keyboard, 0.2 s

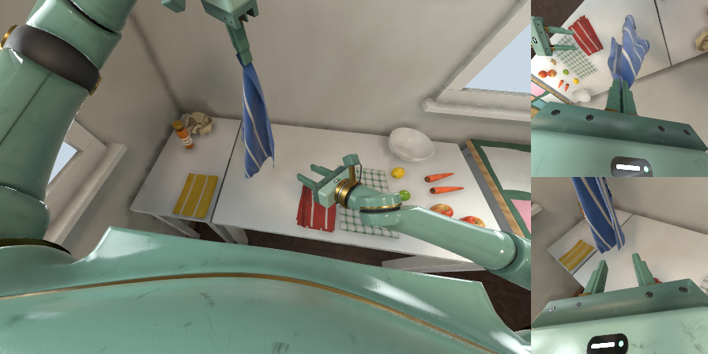R 125 448 273, -52 49 70, 80 -1 60, 44. L -44 195 407, 23 97 10, -59 6 80, 2. Base. Head 8 60. Camera 746, 0 87 50, 100 0 0

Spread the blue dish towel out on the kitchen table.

L> x2
